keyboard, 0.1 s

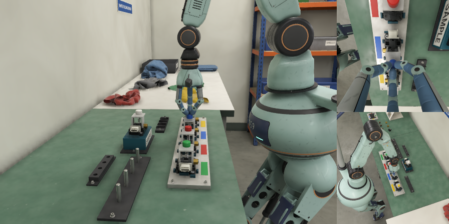R 71 271 984, 1 100 0, -81 1 59, 8, tips 0 -11 147, 11 6 147, -10 6 147. Base. Camera 364, 0 27 96, 100 2 0

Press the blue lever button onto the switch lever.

> f3 x8 thumb 0 2 0 index -2 -1 0 middle 2 -1 0
